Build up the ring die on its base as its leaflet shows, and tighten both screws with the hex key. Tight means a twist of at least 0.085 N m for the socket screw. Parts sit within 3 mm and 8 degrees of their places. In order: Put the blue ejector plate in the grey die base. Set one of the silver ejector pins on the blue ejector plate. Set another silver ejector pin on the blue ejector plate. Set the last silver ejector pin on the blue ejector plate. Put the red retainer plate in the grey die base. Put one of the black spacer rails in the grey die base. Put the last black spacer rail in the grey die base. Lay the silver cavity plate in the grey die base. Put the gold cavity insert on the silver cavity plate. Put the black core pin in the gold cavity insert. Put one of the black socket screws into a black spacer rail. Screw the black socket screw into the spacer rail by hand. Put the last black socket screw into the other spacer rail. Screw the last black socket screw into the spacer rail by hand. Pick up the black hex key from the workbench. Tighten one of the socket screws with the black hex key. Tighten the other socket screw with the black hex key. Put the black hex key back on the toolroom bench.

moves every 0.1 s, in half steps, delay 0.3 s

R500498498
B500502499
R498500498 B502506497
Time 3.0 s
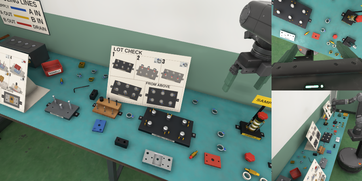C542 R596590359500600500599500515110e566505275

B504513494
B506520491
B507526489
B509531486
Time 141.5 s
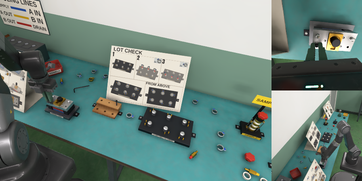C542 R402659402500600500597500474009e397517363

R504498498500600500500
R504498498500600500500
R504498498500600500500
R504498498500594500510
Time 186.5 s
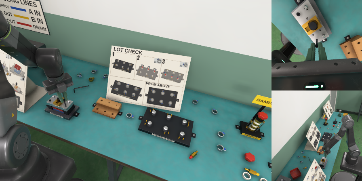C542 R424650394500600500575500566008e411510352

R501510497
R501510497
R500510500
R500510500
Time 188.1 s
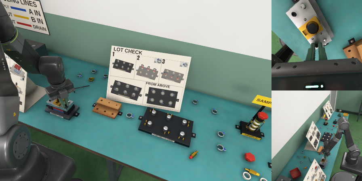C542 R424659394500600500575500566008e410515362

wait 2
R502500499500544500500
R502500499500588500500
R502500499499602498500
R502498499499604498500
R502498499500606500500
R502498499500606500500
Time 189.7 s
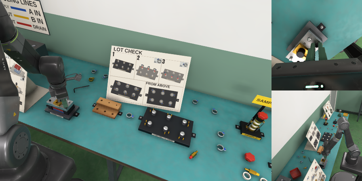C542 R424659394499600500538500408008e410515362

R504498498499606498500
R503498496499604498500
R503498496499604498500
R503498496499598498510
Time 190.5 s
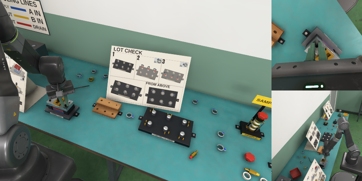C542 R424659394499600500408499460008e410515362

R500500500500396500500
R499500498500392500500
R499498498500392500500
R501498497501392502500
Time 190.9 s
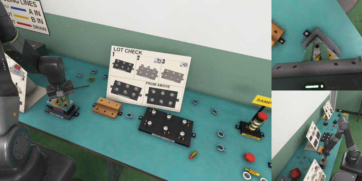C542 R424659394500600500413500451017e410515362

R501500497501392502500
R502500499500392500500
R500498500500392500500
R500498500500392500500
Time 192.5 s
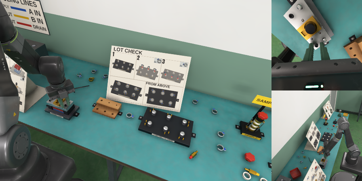C542 R424659394500600500573500568017e410515362

R502500499501392502500
R500500500500392500500
R499498498500392500500
R499498498500392500500
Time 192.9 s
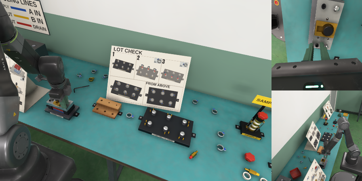C542 R424659394500600500501500600017e410515362

R501498497502392499500
R501500497501398502483
R500500500501434502500
R500500500500472500500
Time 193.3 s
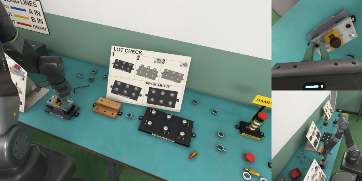C542 R424659394500600499428500569017e410515362

hold
hold
hold
R501500497500500500500
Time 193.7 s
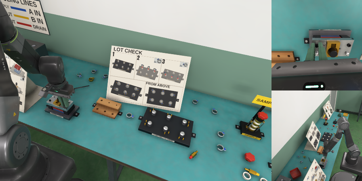C542 R424659394500600500403500525009e410515362

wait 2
R501500497500546500500
R501500497500590500500
R501500497500606500500
R501500497500608500500
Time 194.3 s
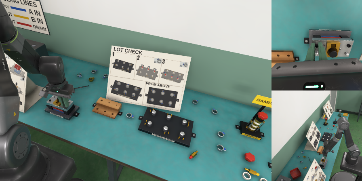C542 R424659394500600500404500528009e410515362

R501500497499608498500
R501500497499608498500
R501500497500608500500
R501500497498608501500
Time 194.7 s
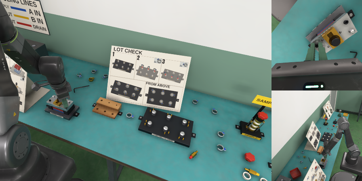C542 R424659394500600500454500589009e410515362

R501500497498608501500
R501500497500608500500
R501500497500608500500
R501500497500608500500
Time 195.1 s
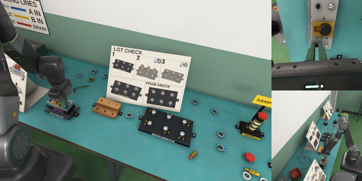C542 R424659394500600500533500594009e410515362

R501500497500608500500
R501500497498608501500
R501500497498608501500
R501500497499608498500
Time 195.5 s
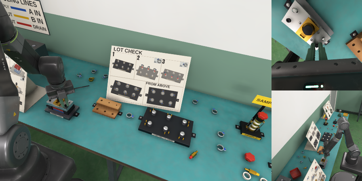C542 R424659394500600500592500540009e410515362

R501500497499608498500
R501500497500608500500
R501500497500608500500
R501500497500608500500
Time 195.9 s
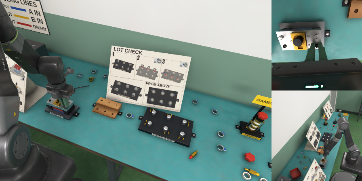C542 R424659394500600500592500460009e410515362

R501500497500608500500
R501500497500608500500
R501500497500606500500
R501500497500608500500
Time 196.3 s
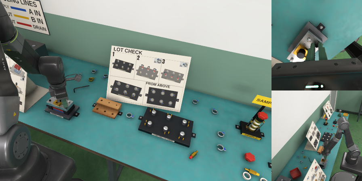C542 R424659394500600500534500406009e410515362

R501500497500608500500
R501500497500608500500
R501500497500608500500
R501500497500600500510
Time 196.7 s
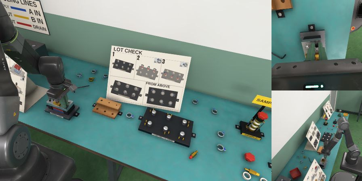C542 R424659394500600500455500411009e410515362

R501500497500566500508
R501500497500522500500
R501500497500464500500
R501500497500416500500
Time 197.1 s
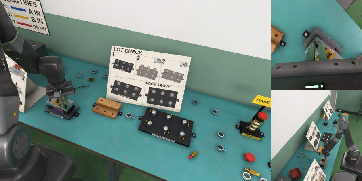C542 R424659394500600500406500466009e410515362

R502498499500396500500
R502498499500392500500
R500500500500392500500
R500500500500392500500
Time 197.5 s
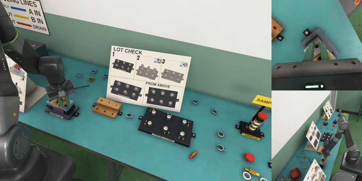C542 R424659394500600500418500443017e410515362

R500498500500392500500
R499498498501394502500
R499498498501394502500
R502500499500392500500
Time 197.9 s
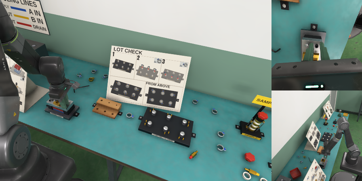C542 R424659394500600500495500400017e410515362

R502500499500392500500
R501500497500392500500
R501498497500394500500
R499498498500394500500
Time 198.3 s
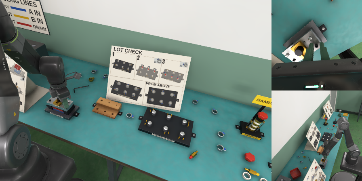C542 R424659394500600500569500428017e410515362

R500498500500392500500
R500500500500392500500
R501500497500394500500
R501498497501394502500
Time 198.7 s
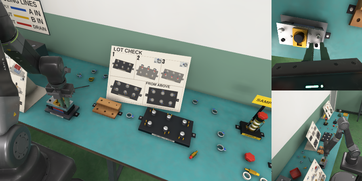C542 R424659394500600499600500501017e410515362

R499498498501392502500
R500500500502392499500
R502500499502392499500
R501498497500394500500
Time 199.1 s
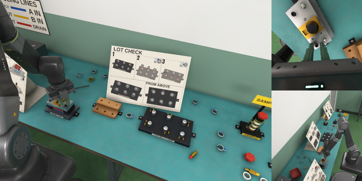C542 R424659394499600499568501573017e410515362

R500498500500394500500
R500498500500392500500
R499500498500392500500
R501500497501394502500
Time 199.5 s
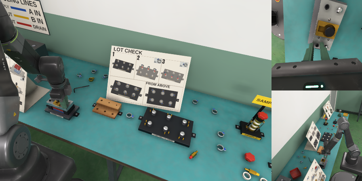C542 R424659394500600500494500600017e410515362

R501498497501394502500
R500498500500400500483
R500500500500434500500
R502500499500470500500
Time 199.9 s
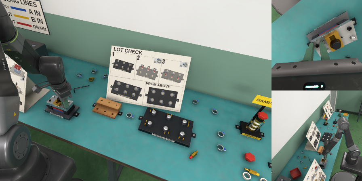C542 R424659394500600500423500564017e410515362

hold
R501500497
hold
hold
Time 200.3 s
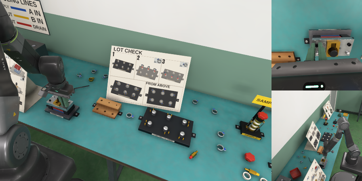C542 R424659394500600499404500527008e410515362

hold
hold
R501500497500546500500
R501500497500590500500
R501500497500606500500
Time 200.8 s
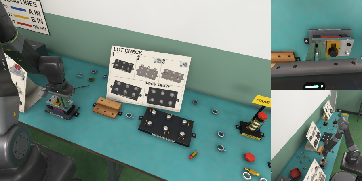C542 R424659394500600500404500528008e410515362

R501500497500606500500
R501500497500606500500
R501500497499608498500
R501500497499608498500
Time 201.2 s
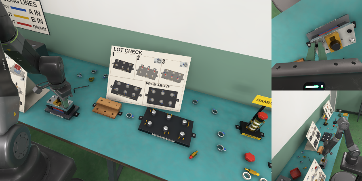C542 R424659394500600500432500573008e410515362

R501500497500606500500
R501500497500606500500
R501500497500608500500
R501500497500608500500
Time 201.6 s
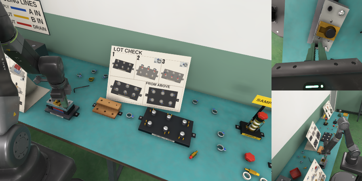C542 R424659394500600500506500600008e410515362

R501500497498608501500
R501500497498606501500
R501500497500606500500
R502500499500608500500
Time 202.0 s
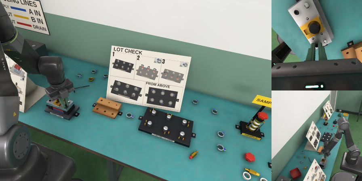C542 R424659394500600500577500564008e410515362

R502500499500608500500
R502500499500606500500
R502500499498606501500
R502500499498608501500
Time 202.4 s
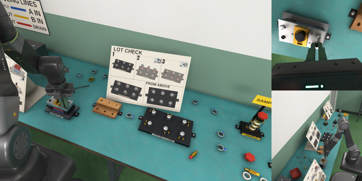C542 R424659394500600500600500499008e410515362

R502500499499608498500
R502500499499608498500
R502500499500606500500
R501500497500606500500
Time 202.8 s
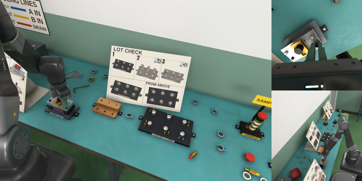C542 R424659394499600499560500420008e410515362

R503500496499608498500
R503500496499608498500
R503500496500606500500
R501500497500606500500
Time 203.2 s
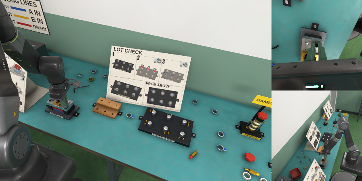C542 R424659394499600500483500401008e410515362

R501500497499600498510
R501500497499566498509
R501500497500522500500
R501500497500464500500
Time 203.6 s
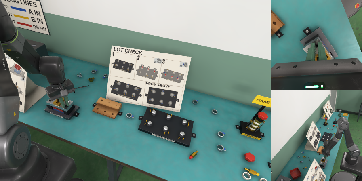C542 R424659394499600500417499444008e410515362

R501500497500418500500
R502500499500398500500
R502500499500394500500
R500498500500394500500
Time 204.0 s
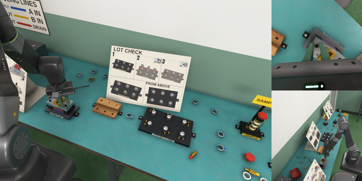C542 R424659394500600500409500459017e410515362

R500498500501394502500
R500500500501394502500
R501500497500394500500
R499498498500394500500
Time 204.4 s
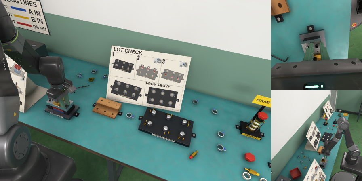C542 R424659394500600500464500407017e410515362

R499498498500394500500
R502500499500394500500
R502500499500394500500
R500500500500394500500
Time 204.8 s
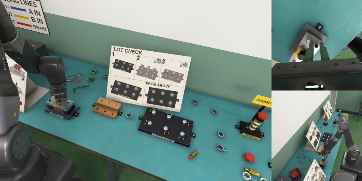C542 R424659394499600500542500409017e410515362

R499498498500394500500
R501498497501394502500
R501500497501394502500
R502500499500394500500
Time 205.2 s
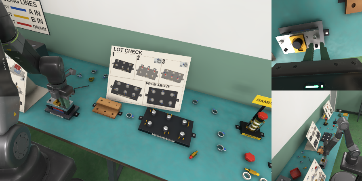C542 R424659394500600499595500468017e410515362

R500500500500394500500
R499498498500394500500
R501498497502394499500
R501500497502396499500
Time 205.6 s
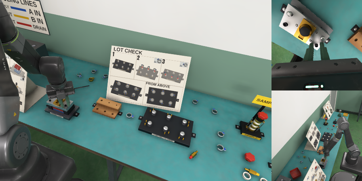C542 R424659394500600499589501546017e410515362

R500500500500396500500
R500500500500394500500
R500498500501394502500
R501498497501394502500
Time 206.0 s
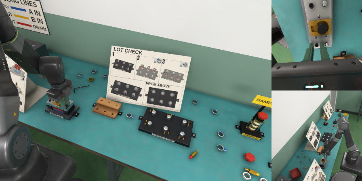C542 R424659394500600500529500596017e410515362

R501498497500394500500
R499500498500394500500
R500500500500402500483
R502500499500436500500
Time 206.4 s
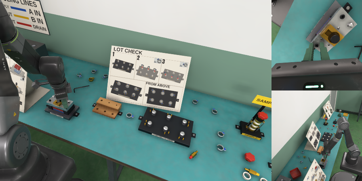C542 R424659394500600500451500587017e410515362

R501498497501472502500
hold
R501498497500498500500
hold
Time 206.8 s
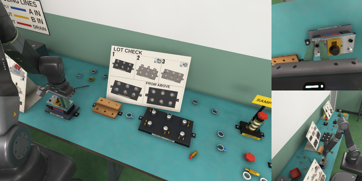C542 R424659394500600500408500538009e410515362

hold
hold
hold
R501500497500546500500
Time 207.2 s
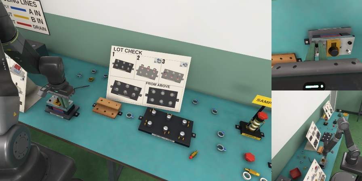C542 R424659394499600500406500534009e410515362

R501500497500590500500
R501500497499604498500
R501500497499604498500
R501500497500606500500
R501500497500606500500
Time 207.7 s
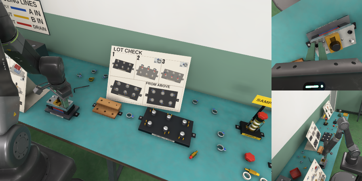C542 R424659394500600500429500570009e410515362

R501500497500606500500
R501500497500606500500
R501500497498606501500
R501500497498606501500
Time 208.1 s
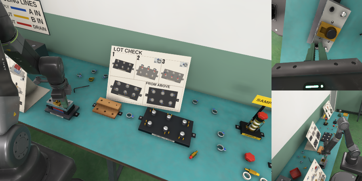C542 R424659394500600500501500600009e410515362

R501500497500606500500
R501500497499606498500
R502500499497606499500
R502500499500606500500
